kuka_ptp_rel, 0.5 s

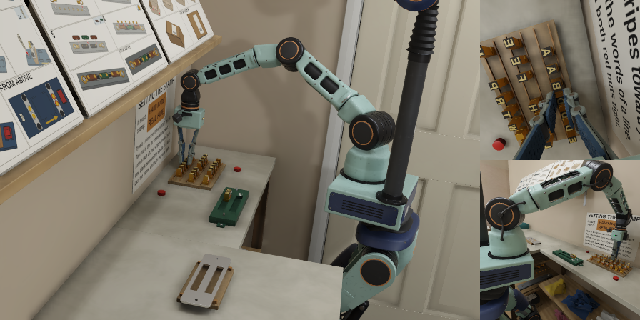R joints 20 59 33 67 -31 63 91, 660 -36 871, 0 0 -100, 98 22 0, 15. Torso joints 346. Base. Camera -293 1864 1665, 34 -87 -35, -91 -40 10

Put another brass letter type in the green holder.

PTP_REL {A1 0.11, A2 -3.64, A3 0.53, A4 0.56, A5 1.69, A6 2.78, A7 -0.29}
GRIP(11.2)
